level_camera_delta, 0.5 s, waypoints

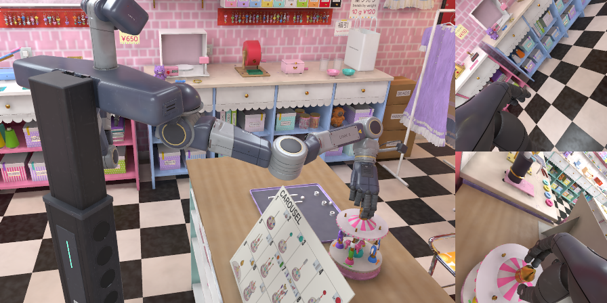R 420 658 968, 0 100 0, -16 0 -99, 35, tips 16 22 125, 24 71 126, 6 72 125, -10 42 63, -22 40 58. L -435 640 1586, 0 100 -1, -16 -1 -99, 96, tips 15 12 123, 21 -106 124, 4 -106 125, -13 -107 122, -28 -104 102. Base. Camera 858, 1 44 90, 100 -3 0

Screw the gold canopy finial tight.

R500500500501388500501t500500500i500500500m500500500r500499502l501499502 L500500500 B500500500
